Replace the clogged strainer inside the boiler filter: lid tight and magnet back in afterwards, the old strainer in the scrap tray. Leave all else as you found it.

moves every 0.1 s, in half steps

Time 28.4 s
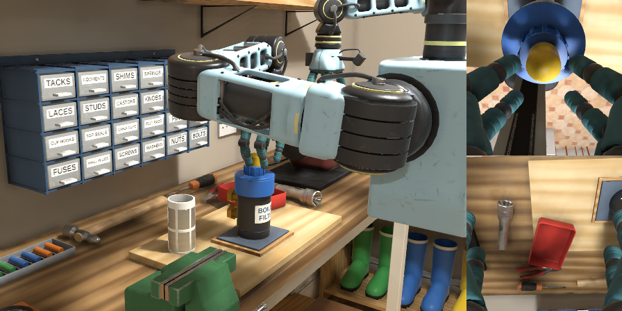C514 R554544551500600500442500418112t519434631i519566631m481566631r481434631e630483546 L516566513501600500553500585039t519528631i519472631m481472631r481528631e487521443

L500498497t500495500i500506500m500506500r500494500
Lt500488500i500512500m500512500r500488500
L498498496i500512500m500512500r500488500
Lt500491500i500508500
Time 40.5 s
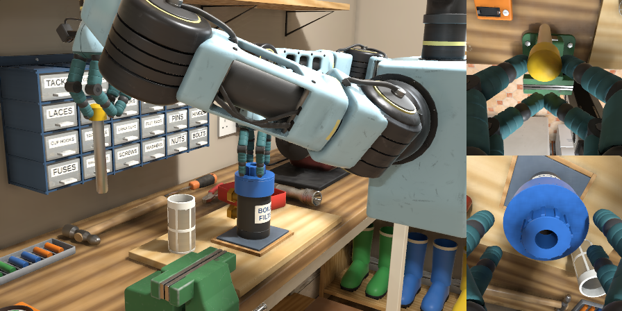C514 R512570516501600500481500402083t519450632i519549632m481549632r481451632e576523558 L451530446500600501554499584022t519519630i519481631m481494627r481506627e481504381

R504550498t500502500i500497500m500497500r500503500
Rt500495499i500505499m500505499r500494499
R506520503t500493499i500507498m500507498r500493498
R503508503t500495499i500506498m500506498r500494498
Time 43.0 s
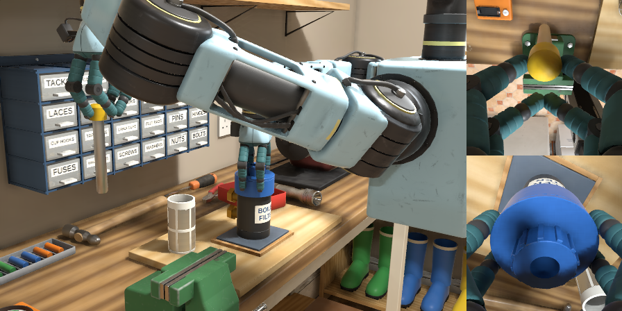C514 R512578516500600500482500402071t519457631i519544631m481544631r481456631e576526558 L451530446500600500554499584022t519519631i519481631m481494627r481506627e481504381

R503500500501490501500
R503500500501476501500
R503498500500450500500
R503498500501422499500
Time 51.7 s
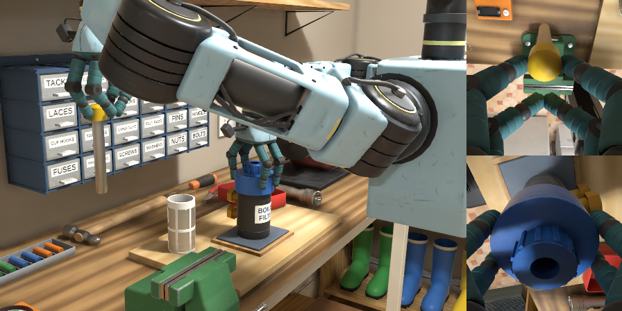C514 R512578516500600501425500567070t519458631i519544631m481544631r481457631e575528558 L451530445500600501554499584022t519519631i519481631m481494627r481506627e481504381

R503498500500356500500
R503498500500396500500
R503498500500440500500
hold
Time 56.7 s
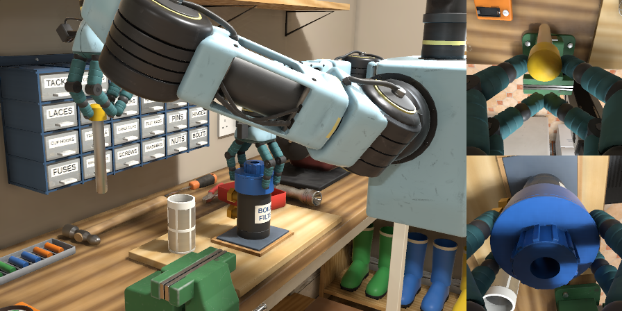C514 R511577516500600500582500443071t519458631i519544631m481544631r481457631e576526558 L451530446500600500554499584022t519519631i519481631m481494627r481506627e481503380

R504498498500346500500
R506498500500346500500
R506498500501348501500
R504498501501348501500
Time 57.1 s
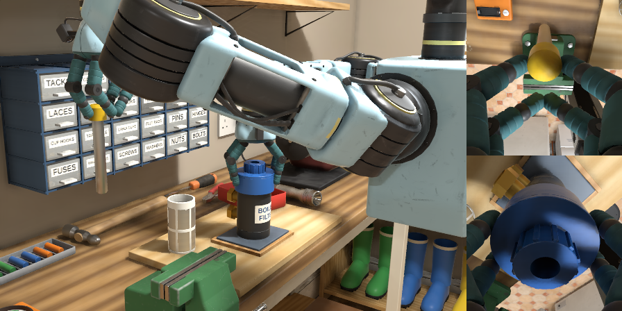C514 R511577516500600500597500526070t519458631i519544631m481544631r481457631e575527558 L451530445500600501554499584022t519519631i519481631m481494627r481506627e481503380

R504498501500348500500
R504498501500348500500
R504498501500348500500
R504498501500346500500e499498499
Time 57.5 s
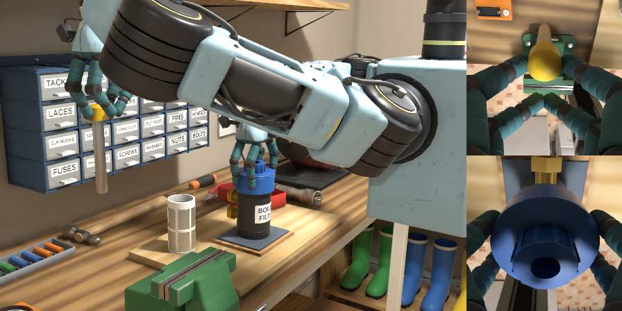C514 R512577516500600500544500590070t519458631i519544631m481544631r481457631e575527558 L451530445500600501554499584022t519519631i519481631m481494627r481506627e481503380

R504498501500346500500
R504498501500346500500
R504498501500348500500
R503498500500348500500
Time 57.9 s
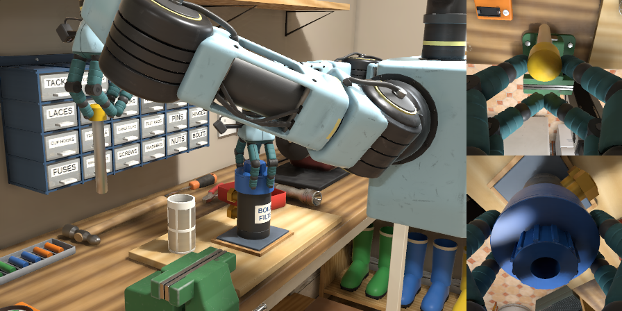C514 R512577516500600500460500592070t519458631i519544631m481544631r481457631e575527558 L451530445500600501554499584022t519519631i519481631m481494627r481506627e481503381

R503498500500348500500
R501498501500348500500
R501498501500354500500
R503498500500394500500
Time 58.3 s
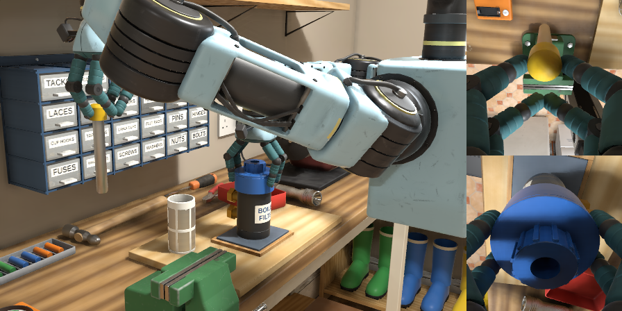C514 R512577516500600500408500540070t519458631i519544631m481544631r481457631e575528558 L451530446500600501554499584022t519519631i519481631m481494627r481506627e481503381

hold
hold
hold
R503498500500498500500
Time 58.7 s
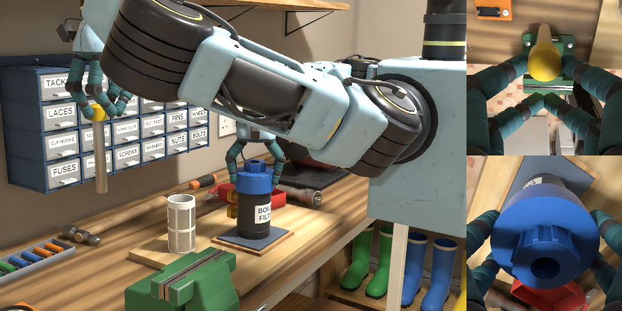C514 R512577516500600500400500506070t519458631i519544631m481544631r481457631e576528558 L451530446500600500554499584022t519519631i519481631m481494627r481506627e481503381

hold
hold
hold
R503498500500502500500t499515499i501476498m501477498r501523498
R503498500500506500500t500499500i500499500m500499500r500499500
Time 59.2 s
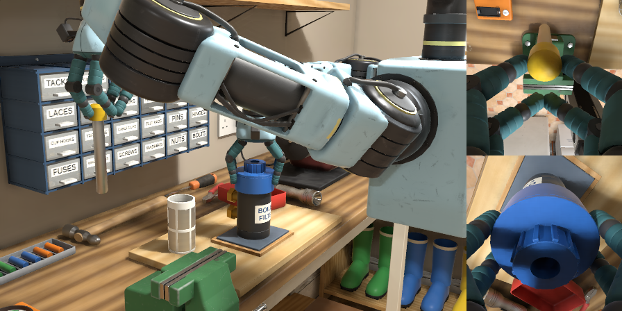C514 R512577516500600500400500506071t519457631i519544631m481544631r481457631e576528558 L451530445500600501554499584022t519519631i519481631m481494627r481506627e481503381

R503498500500516500500t500498500i500502500m500502500r500498500
R503498500500530500500t500496500i500504500m500504500r500496500
R503500500500568500500t500493500i500507500m500507500r500494500e499494499
R503500500500606500500t500493500i500507500m500507500r500493500
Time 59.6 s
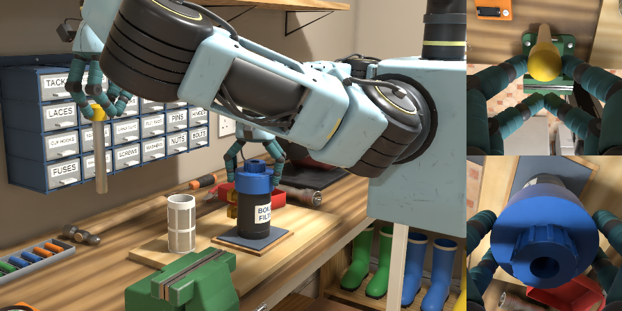C514 R512577516500600500402500522079t519453631i519548631m481548631r481453631e575528558 L451530445500600501554499584022t519519631i519481631m481494627r481506627e481503381

R503500500499634501500t499496500i500503500m500503500r500496500
R503498500499646501500
R503498500499652501500i500499500m500499500
R503498500500654500500t500501501i500499500m500499500
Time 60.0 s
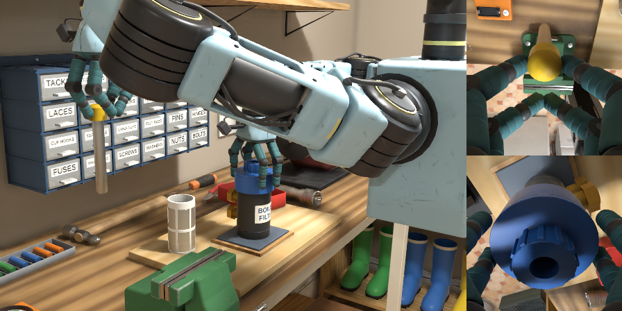C514 R512577516500600500455500589087t518449631i519551631m481551631r481449631e576527558 L451530445500600501554499584022t519519631i519481631m481494627r481506627e481503381

R503500500500654500500
R503500500500652500500t500501500e499494499
R503500500500652500500
R503498500500652500500
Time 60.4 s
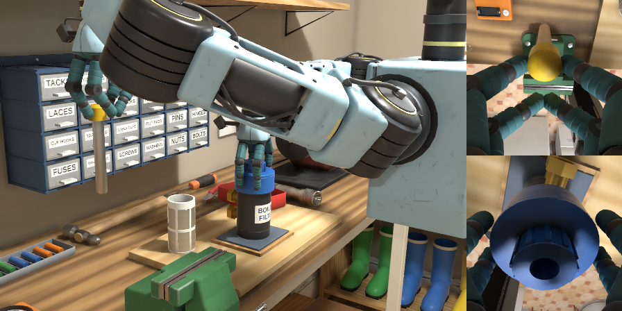C514 R512577516500600500538500592085t518450631i519551631m481551631r481449631e575527558 L451530445500600501554499584022t519519631i519481631m481494627r481506627e481503381

R504498501500652500500
R504498501501652501500
R504498501501654501500
R503498500500654500500
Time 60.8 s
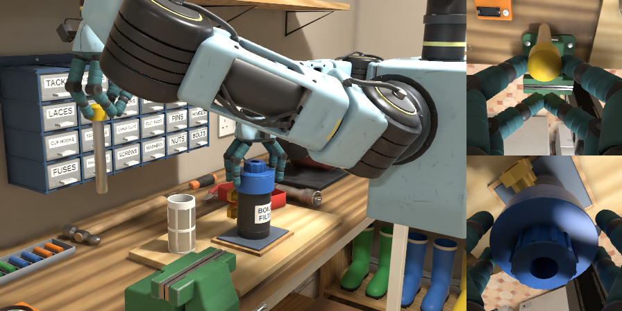C514 R512577516500600500595500531085t518450631i519551631m481551631r481449631e576526558 L451530445500600501554499584022t519519631i519481631m481494627r481506627e481503381

R504500498500654500500
R504500498500652500500
R503500500500652500500e500494500
R503498500500652500500
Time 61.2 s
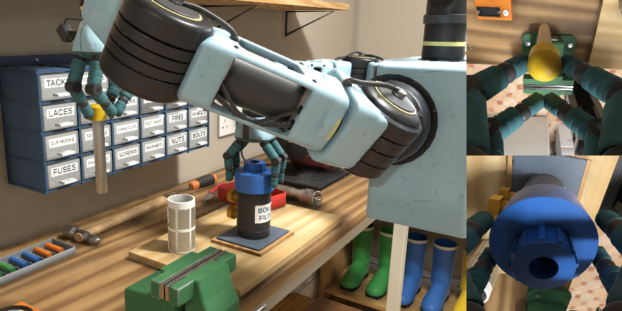C514 R512577516500600500591500458085t518450631i519551631m481551631r481449631e576526558 L451530445500600501554499584022t519519631i519481631m481494627r481506627e481503381

R503498500500652500500
R503498500500654500500
R503500500499654501500
R503500500499646501500
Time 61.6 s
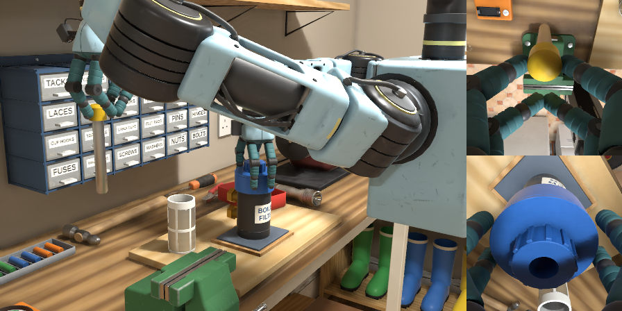C514 R512577516500600500516500401085t518450631i519551631m481551631r481449631e576525558 L451530445500600501554499584022t519519631i519481631m481494627r481506627e481503381

R503500500499604501500
R503498500500558500500
hold
hold
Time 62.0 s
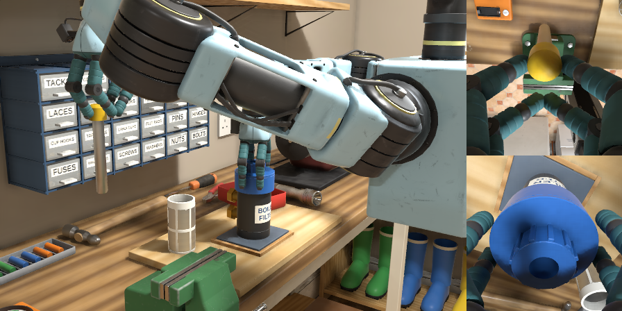C514 R512577516500600500482500402085t518450631i519551631m481551631r481449631e576525558 L451530445500600501554499584022t519519631i519481631m481494627r481506627e481503381

hold
hold
R503500500500498500500t500506500i500495500m500495500r500504500
R503500500500494500500
R503500500500486500500t500506500i500495500r500504500
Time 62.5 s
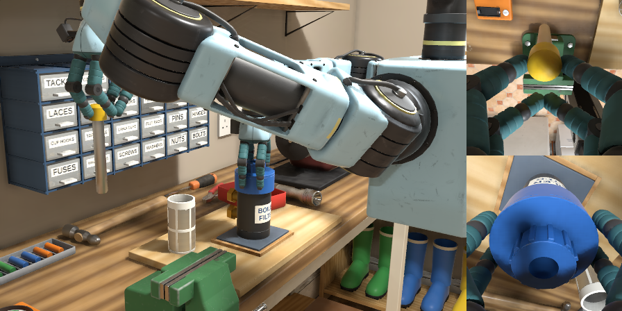C514 R512577516500600500483500402077t518454631i519547631m481547631r481452631e575525558 L451530445500600501554499584022t519519631i519481631m481494627r481506627e481503381

R504498501500470500500t500501500i500495500m500495500r500504500
R503498500500432500500i500495500m500495500r500504500
R503498500500392500500i500495500m500499500r500504500e499494499
R503498500500366500500t500502500i500499500m500499500r500501500
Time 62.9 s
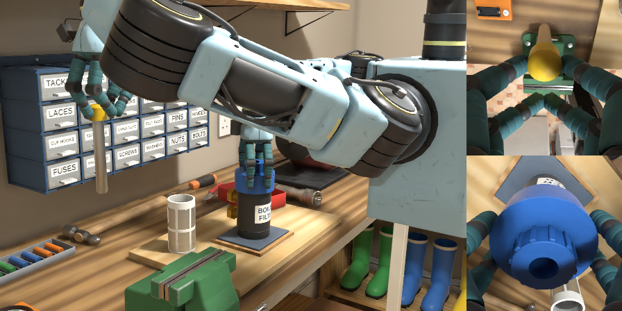C514 R512577516500600500523500403075t518454631i519545631m481546631r481454631e575525558 L451530445500600501554499584022t519519631i519481631m481494627r481506627e481503381

R503496500500354500500t500513500i500483500m500483500r500517500
R503496500500348500500t500524498i500467495m500466495r500533495
R503496500500346500500t500531495i500455489m500455489r500545489
R503496500500346500500r500543489
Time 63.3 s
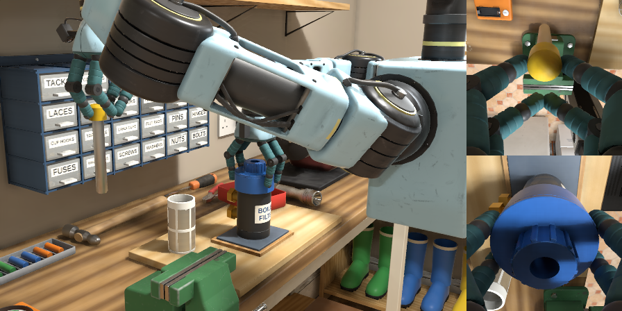C514 R512577516500600500588500453070t519458631i519543631m481544631r481457631e576525558 L451530446500600500554499584022t519519631i519481631m481494627r481506627e481503381

R503496500500348500500i500456488
R504496498500348500500m500456488
R504496498500348500500
R504496498500346500500
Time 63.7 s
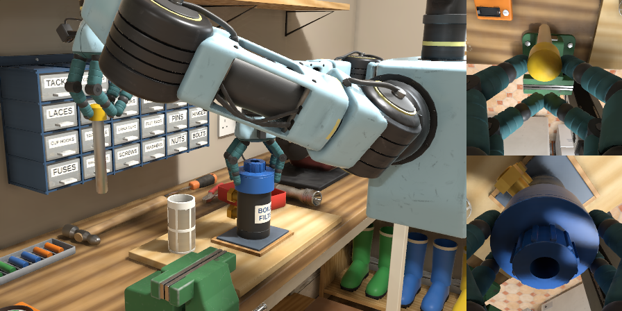C514 R512577516500600500593500536070t519458631i519543631m481543631r481457631e575526558 L451530446500600501554499584022t519519631i519481631m481494627r481506627e481503381

R504494498500346500500
R503494500500348500500
R504494501500348500500
R504494501500348500500e500498500
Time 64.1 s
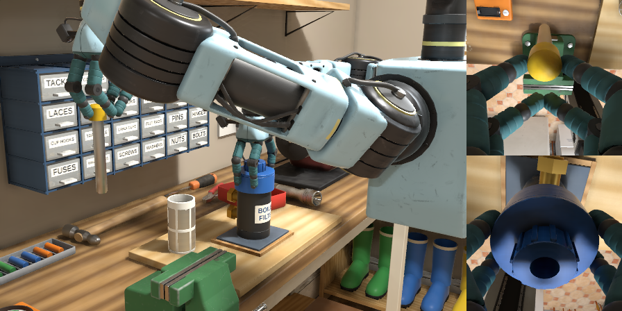C514 R512576516500600500534500594070t519458631i519543631m481543631r481457631e575527558 L451530445500600501554499584022t519519631i519481631m481494627r481506627e481503381

R504494501500348500500
R504494501500348500500
R504494501500346500500
R503494500500346500500
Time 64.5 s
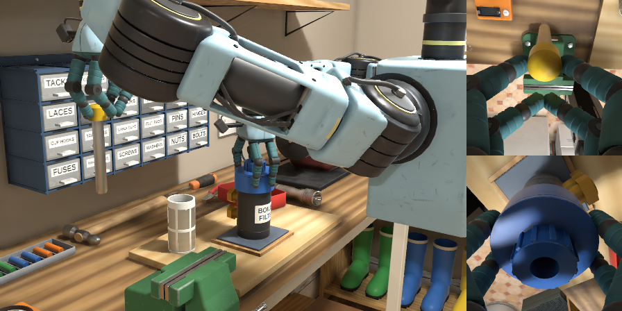C514 R512576516500600500451500587070t519458631i519543631m481543631r481457631e576527558 L451530445500600501554499584022t519519631i519481631m481494627r481506627e481503380

R503492500500348500500
R503492500500348500500
R503492500500356500500
R503492500500394500500
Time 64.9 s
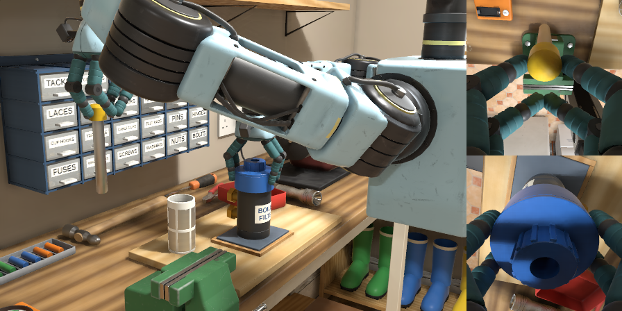C514 R512576516500600500405500531070t519458631i519543631m481543631r481457631e575528558 L451530446500600500554499584022t519519631i519481631m481494627r481506627e481503380

hold
R503500500500476500500
hold
R504500501
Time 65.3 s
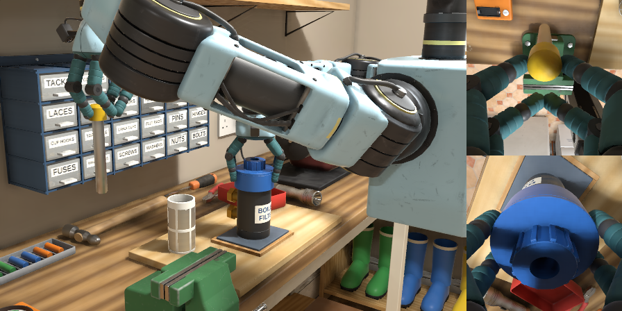C514 R512576516500600500400500505070t519458631i519543631m481543631r481457631e575528558 L451530446500600501554499584022t519519631i519481631m481494627r481506627e481503381

hold
hold
R503476500
R504456501500502500500
R512436508500510500500e503468500
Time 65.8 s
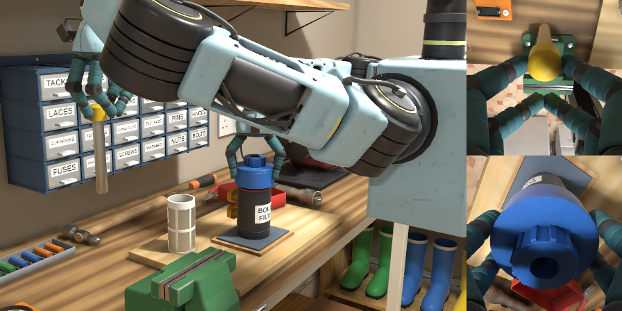C514 R512573516500600500400500505070t519458631i519543631m481543631r481457631e575527558 L451530446500600501554499584022t519519631i519481631m481494627r481506627e481503380

R523432519500524500500e517468508
R545446543500554500500e547474523
R565466568500582500500e577486535
R590486591500610500500e609498543
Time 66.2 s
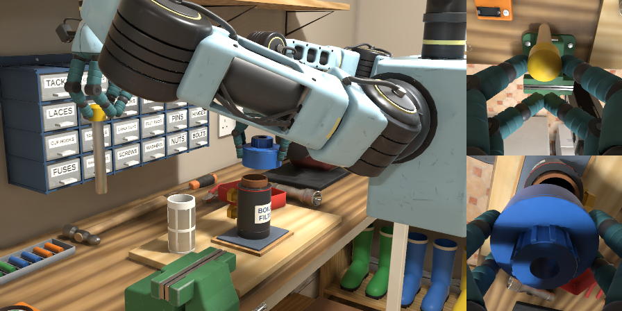C514 R517564521500600500404500529070t519458631i519543631m481543631r481457631e582522561 L451530445500600501554499584022t519519631i519481631m481494627r481506627e481503380

R602496605500628500500e625502539
R602510602499636499500
R589528590499636499500 Li501520492
R568556568499634499500
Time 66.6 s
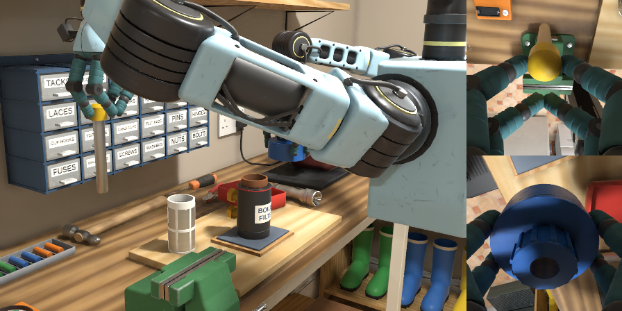C514 R531564536499600500440499580070t519458631i519543631m481543631r481457631e603523567 L451530446500600501554499584022t519519631i519481631m481494627r481506627e481503381

R548584546500634497500i501456488m501456488r501542489
R526616525500636497500i501456488m501456488r501542489
R514638511501640499500i501456488m501456488r501542489
R506650503500640500500i501456488m501456488r501542489e504544498
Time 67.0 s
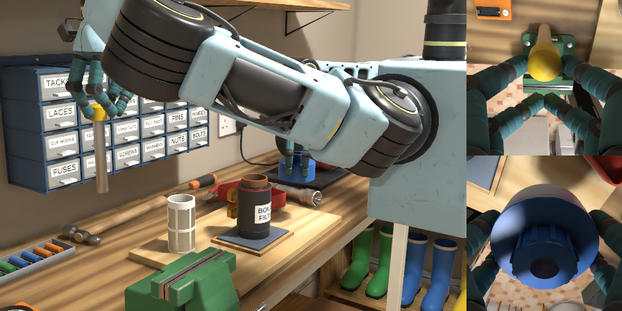C514 R538579543500600499512501599070t519458631i519543631m481543631r481457631e611529567 L451530446500600501553499584022t519519631i519481631m481494627r481506627e481503381

R504646498501632501500i501456488m501456488r501542489e497544497
R506622497501604501500i501456488m501456488r501542489e494536497
R506590497501570501500i502456488m502456488r502542489e491526497
R503554497501538501500i502456488m502456488r502542489e496518499
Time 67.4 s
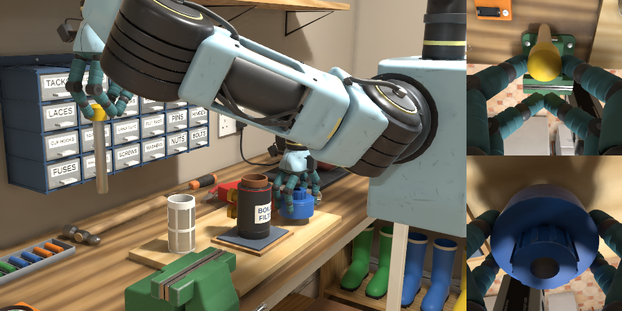C514 R538603544501600500575500566070t519458631i519543631m481543631r481457631e610535567 L451530446500600500554499584022t519519631i519481631m481494627r481506627e481503381

Ri502456488m502456488r502542489
Ri502456488m502456488r502542489
Ri502456488m502456488r502542489
Ri502456488m502456488r502542489
Ri502456488m502456488r502542489
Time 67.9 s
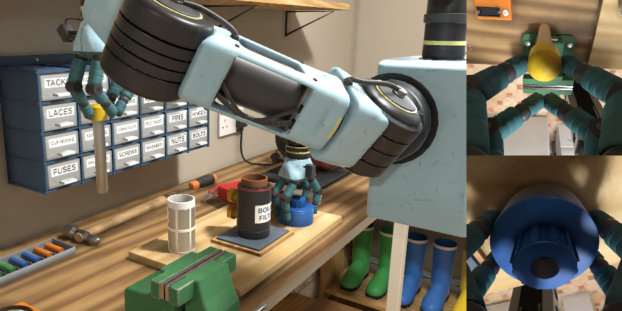C514 R538606543500600500580500560070t519458631i519543631m481543631r481457631e610537567 L451530446500600500554499584022t519519631i519481631m481494627r481506627e481503381

Ri502456488m502456488r502542489
Ri502456488m502456488r502542489
R501500499i502456488m502456488r502542489
Ri502456488m502456488r502542489
Ri502456488m502456488r502542489
Ri502456488m502456488r502542489
Ri502456488m502456488r502542489
Ri502456488m502456488r502542489
Ri502456488m502456488r502542489
Rt499515499i501477498m501477498r501522498
R503498500t499500500i500499500m500500501r500499500
R503486500500504500500t500498500i500502500m500502500r500498500
R503466500500512500500t500496500i500504500m500504500r500496500
R501430499500536500500t500493500i500506500m500506500r500494500
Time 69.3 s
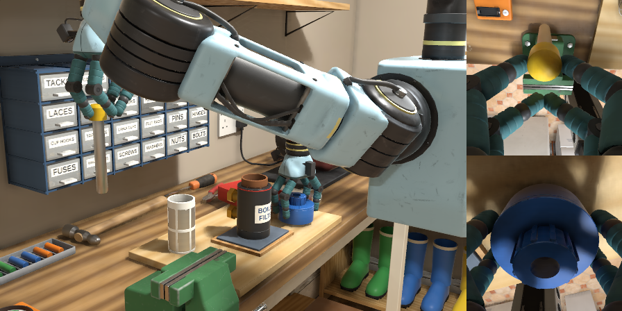C514 R538603544500600500582500557077t519454631i519547631m481547632r481454631e610536567 L451530446500600500554499584022t519519631i519481631m481494627r481506627e481503381

R501394499500570500500t500493500i500507500m500507499r500493500
R500364497500600500500t499496501i500503500m500503500r500496500
R497346494500622500500t499499501r500499500
R485348483499634499500t499501500m500499500e472450501 Le499500504
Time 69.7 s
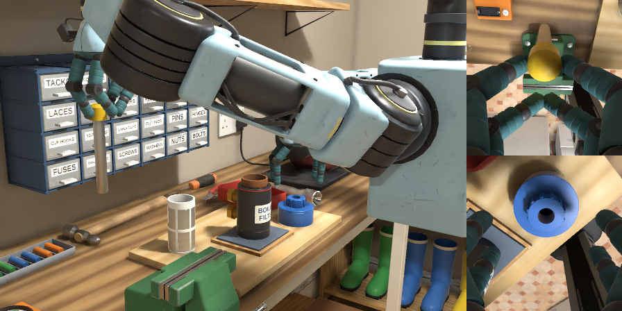C514 R538582543499600500600501506086t519449632i519551631m481551631r481449631e611531567 L451530446500600500553499584022t519519631i519481631m481494627r481506627e481503381

R469364465499640499500e445446497
R448392442499642499500
R424422417499644499500
R408452399499640499500
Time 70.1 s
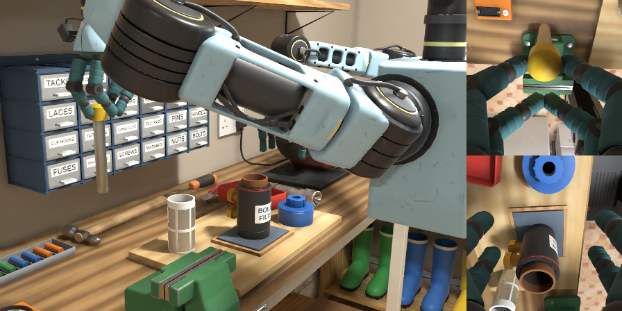C514 R528565534500600500574500432085t518450631i519551631m481550631r481449631e600523566 L451530446500600500554500584022t519519631i519481631m481494627r481506627e481504381

R401474389499632499500
R410490398500614500500
R427496417499588501500
R452498443500558503500
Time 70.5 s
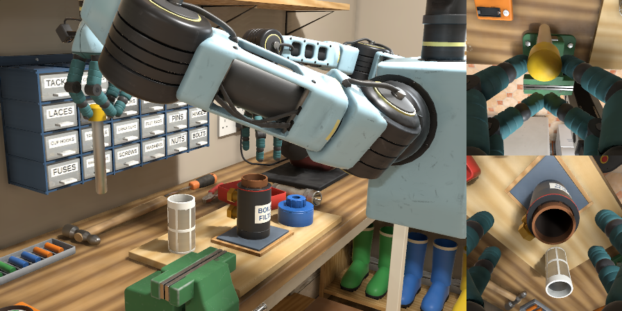C514 R514563519501600500521500402085t518450631i519551631m481550631r481449631e579519559 L450530445500600500554499584022t519519631i519481631m481494627r481506627e481504381

R477498469500532503500
R493500487
hold
hold
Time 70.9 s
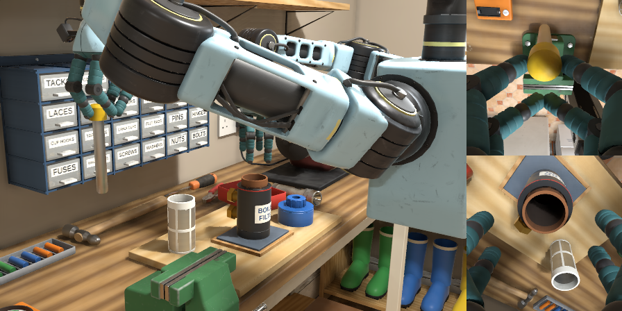C514 R511563516500600500512500401085t518450631i519551631m481550631r481449631e575519557 L451530446500600501554499584022t519519631i519481631m481494627r481506627e481504381

hold
R503514500t500506500i500495500m500495500r500505500
R503532500t500512500i500489500m500489500r500511500
R504556498t500512500i500489500m500489500r500511500
R506572500t500505500i500490500m500490500r500510500
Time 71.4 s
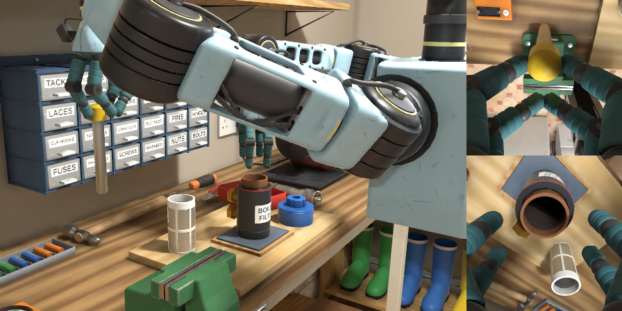C514 R511567516500600500512500401067t518460631i519543631m481543631r481457632e575521557 L451530445500600501554499584022t519519631i519481631m481494627r481506627e481504381

R504570498499500501500t500503500i500496500m500496500r500504500
R506558500i500499500m500499500r500501500
R503534500t500506499i500494499m500494499r500506499
Rt500501500i500499500m500499500r500500499
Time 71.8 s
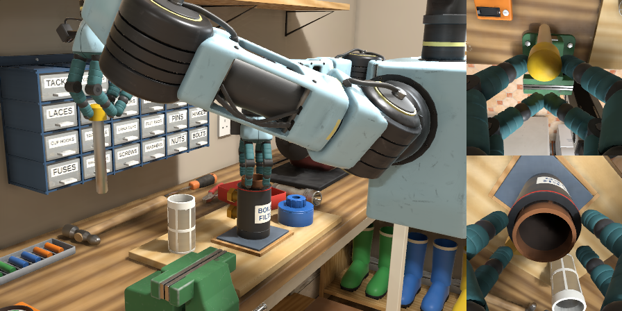C514 R511577516500600500512500401061t518462631i519539631m481538631r481461631e576525558 L451530446500600501554499584022t519519631i519481631m481494627r481506627e481504381

Rt500504500i500493499m500493499r500507499
Rt500498500i500501500m500501500r500499500
hold
Rt500498500
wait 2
R506500500
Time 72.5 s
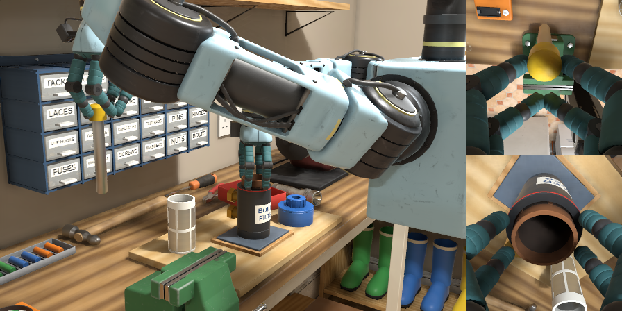C514 R511578516500600500512500401058t518463631i519537631m481536631r481463631e576525558 L451530445500600501554499584022t519519631i519481631m481494627r481506627e481504381

hold
hold
R504498501
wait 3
Rt500505500i500495500m500495500r500505500
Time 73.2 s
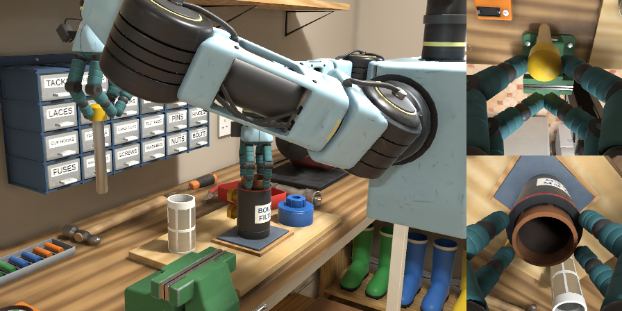C514 R512578516500600500512500401058t518463631i519537631m481536631r481463631e576525558 L451530445500600501554499584022t519519631i519481631m481494627r481506627e481504381

hold
Rt500505500i500495500m500495500r500505500
Rt500505500i500495500m500495500r500505500
Rt500505500i500495500m500495500r500505500
Rt500505500i500495500m500495500r500505500
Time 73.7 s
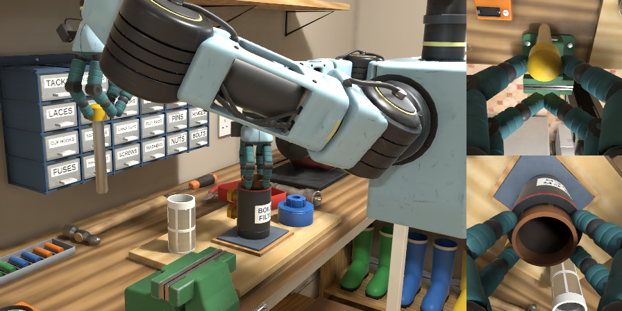C514 R512578516500600500512500401044t518470631i519531631m481530631r481469631e576525558 L451530445500600501554499584022t519519631i519481631m481494627r481506627e481504381

Rt501500500i500495500m500501500r500505500
R503500500t500503499i500495499m500495499r500505499
Rt500509498i500486497m500485497r500514497
Rt500515496i500478493m500476493r500522493
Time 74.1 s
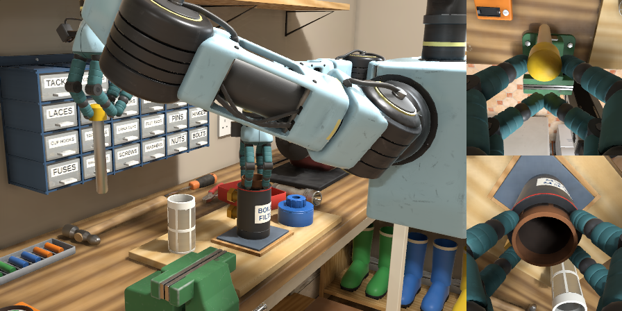C514 R512578516500600500512500401042t519471631i519529631m481530631r481471631e576525558 L451530445500600501554499584022t519519631i519481631m481494627r481506627e481504381

Rt500515496i500477493m500476493r500523493
hold
hold
R503480500
R501456501
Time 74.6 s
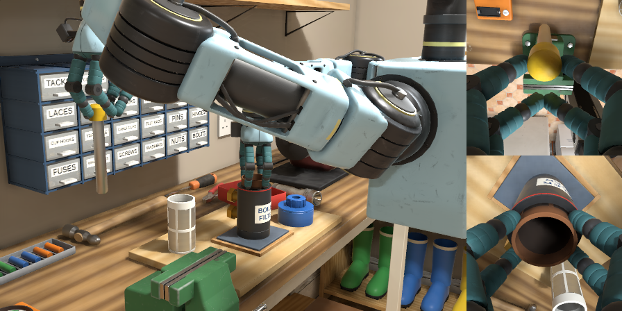C514 R512578516500600500512500401039t519473630i519528631m481528631r481472631e576525558 L451530445500600501554499584022t519519631i519481631m481494627r481506627e481504381

R501420501
R501390499
R501366499
R503360500e494432483
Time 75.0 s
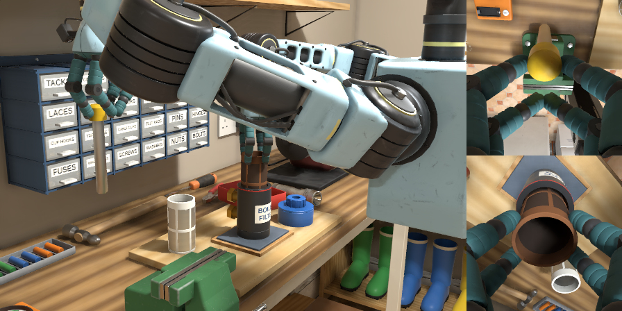C514 R511562516499600500512500401038t519473630i519528631m481528631r481472631e576519557 L451530446500600500554499584022t519519631i519481631m481494627r481506627e481504381

R504374507500502500500e502424483
R509398520500506500500e511434488
R514432546500516500500e526460502
R520462574500526500500e537486516
